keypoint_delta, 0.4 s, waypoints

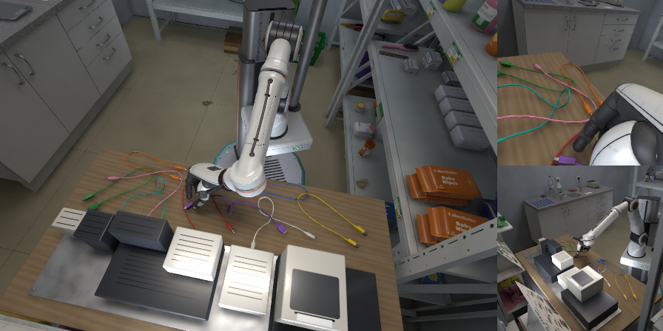R -150 765 379, -36 90 -23, -53 1 85, 9, tips 21 45 176, 22 87 178, 9 62 106, -14 57 94, -31 56 84. Base. Camera 810, 5 82 57, 100 -5 0

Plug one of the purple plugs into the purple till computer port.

R490520497508504498503504505t500500500i500501500m500500500r499500500l501500500 B500500500
